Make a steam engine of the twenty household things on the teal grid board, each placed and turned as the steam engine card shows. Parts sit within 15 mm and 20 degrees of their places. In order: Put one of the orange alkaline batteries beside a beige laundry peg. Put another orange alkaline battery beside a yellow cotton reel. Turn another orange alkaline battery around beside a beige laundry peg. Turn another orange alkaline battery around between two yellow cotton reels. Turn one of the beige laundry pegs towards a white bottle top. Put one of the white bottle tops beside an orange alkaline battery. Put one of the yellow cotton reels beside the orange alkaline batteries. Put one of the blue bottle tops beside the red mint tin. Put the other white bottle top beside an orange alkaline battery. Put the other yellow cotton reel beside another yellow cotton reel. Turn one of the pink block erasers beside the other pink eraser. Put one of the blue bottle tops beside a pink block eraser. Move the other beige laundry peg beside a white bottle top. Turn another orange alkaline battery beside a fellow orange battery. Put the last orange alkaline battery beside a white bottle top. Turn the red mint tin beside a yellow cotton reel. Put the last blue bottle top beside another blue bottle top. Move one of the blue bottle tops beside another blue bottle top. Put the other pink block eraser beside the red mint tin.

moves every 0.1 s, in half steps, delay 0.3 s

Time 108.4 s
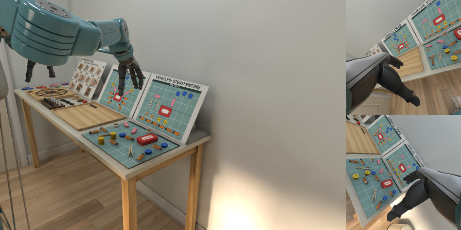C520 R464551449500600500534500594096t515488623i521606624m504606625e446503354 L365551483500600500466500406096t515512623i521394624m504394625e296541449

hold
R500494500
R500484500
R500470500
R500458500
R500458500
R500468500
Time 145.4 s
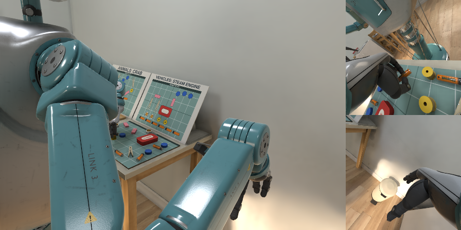C520 R548590354500600500570500571096t515488623i521606624m504606625e488561283 L439613478500600500483500599002t518466606i519442608m507456563e372553495

L499500492499428498500
L498502490500428500500
L498502490500428500500
L498500490499428498500
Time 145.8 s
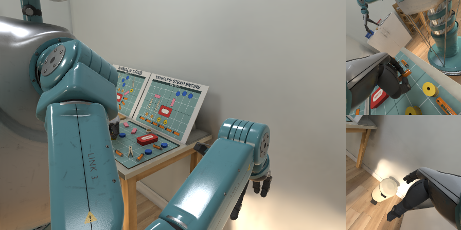C520 R548590354500600500570500571096t515488623i521606624m504606625e488561283 L439613476500600500435499576002t518466606i519442608m507455563e358550493

L498500490499428498500
L500500489500428500500
L500500489500428500500
L501500491499426498500
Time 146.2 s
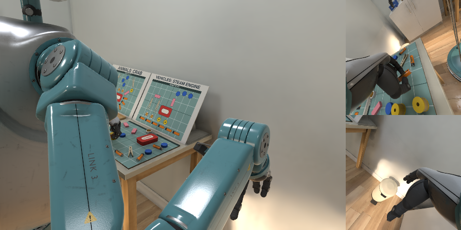C520 R548590354500600500570500571096t515488623i521606624m504606625e488561283 L438614474499600500405499532002t518466606i519442608m507455563e348547490

L501500493500426500500
L501500493502426499500
L501504493502430499500e523560471
L500510494502438499500
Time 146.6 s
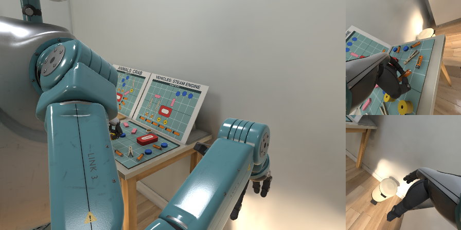C520 R548590354500600500570500571096t515488623i521606624m504606625e488561283 L438614471500600499402500479002t518466606i519442608m507455563e345552486

L500514494501454502500
L499514496501468502500
L499510498501484502500
hold
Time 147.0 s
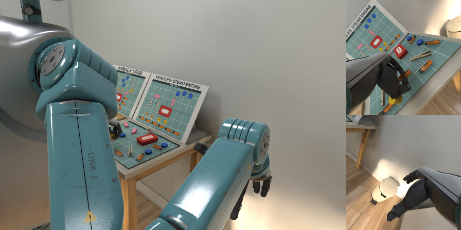C520 R548590354500600500570500571096t515488623i521606624m504606625e488561283 L438615470501600500423500436002t518466606i519442608m507455563e349565479

L500500500500500500500
hold
L500502500
L500516500
L500530500
L500536500
